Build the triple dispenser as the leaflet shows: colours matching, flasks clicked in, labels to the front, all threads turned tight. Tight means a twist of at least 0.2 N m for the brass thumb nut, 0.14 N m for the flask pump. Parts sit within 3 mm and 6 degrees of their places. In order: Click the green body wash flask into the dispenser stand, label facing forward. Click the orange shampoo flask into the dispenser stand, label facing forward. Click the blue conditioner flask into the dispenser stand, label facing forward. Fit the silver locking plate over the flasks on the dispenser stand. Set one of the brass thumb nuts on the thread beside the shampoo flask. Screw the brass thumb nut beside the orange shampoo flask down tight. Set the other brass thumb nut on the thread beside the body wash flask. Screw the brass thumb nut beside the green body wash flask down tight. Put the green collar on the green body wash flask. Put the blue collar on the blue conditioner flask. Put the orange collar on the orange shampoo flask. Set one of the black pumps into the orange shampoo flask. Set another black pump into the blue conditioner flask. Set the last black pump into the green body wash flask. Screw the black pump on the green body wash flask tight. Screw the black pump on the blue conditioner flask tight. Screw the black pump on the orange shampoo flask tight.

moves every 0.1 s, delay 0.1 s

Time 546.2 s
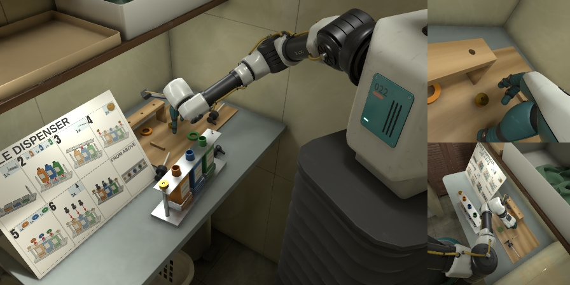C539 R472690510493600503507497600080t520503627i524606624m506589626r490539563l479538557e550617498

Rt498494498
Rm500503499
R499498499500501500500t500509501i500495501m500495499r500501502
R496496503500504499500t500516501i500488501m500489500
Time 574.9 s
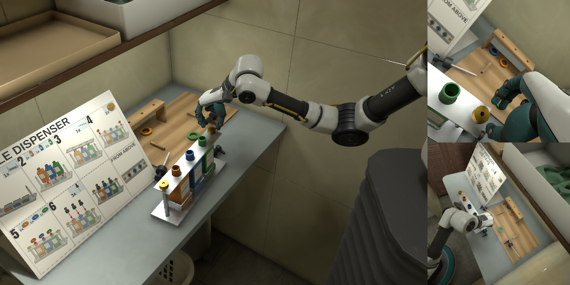C539 R501666476500600500410500543029t515525624i524569625m506569625r490540566l479539560e595648450

R489498474
R489498472t505501500
R495498474t509507500
R503499481
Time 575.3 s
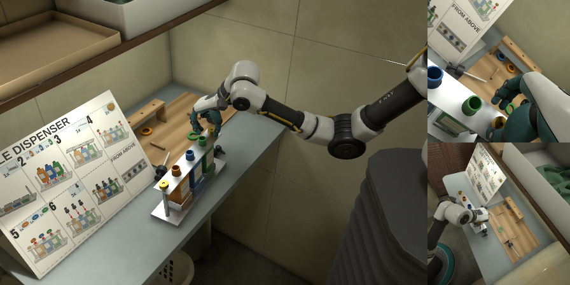C539 R497666468500600500409500542034t512520625i524569625m506569625r490540566l479539560e590650440

R513499491t501502500
R518499501t499500500
R518499512
R514498520
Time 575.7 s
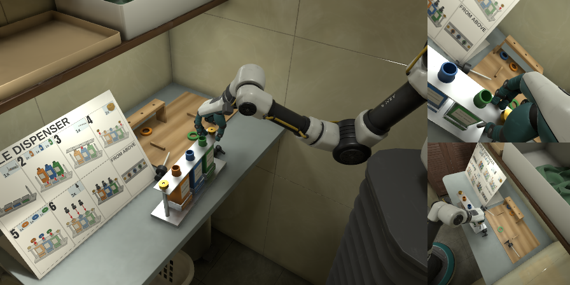C539 R502666464500600500409500542029t515525624i524569625m507570625r490540566l479539560e593652438

R514499525
R513500526m499491498
R507499523i498495500m499493499
R498498515i498492499m500499500
